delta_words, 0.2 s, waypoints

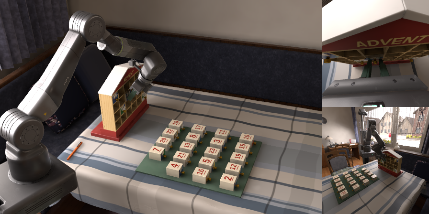R -179 963 1694, -53 81 23, 40 0 92, 21. Base. Camera 1134, -2 52 85, 100 5 0

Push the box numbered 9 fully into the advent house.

R left 7 away 3 tipaway 0 B500500500
